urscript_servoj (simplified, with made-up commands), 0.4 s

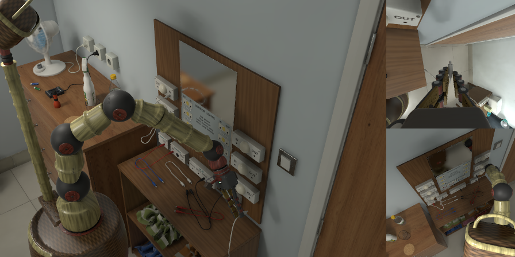R joints 28 4 43 84 -49 38 10, 530 -414 247, 5 -55 -83, -3 -83 55, 10. Torso joints 232. Base. Camera -299 -1181 1513, 49 63 -60, 79 -62 0
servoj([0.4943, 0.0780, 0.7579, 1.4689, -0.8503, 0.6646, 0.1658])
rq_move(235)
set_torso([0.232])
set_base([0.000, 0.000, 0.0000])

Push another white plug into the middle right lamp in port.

servoj([0.2883, 0.0233, 0.7218, 1.4925, -0.8046, 0.8340, 0.2221])
rq_move(255)
set_base([0.000, 0.000, 0.0001])
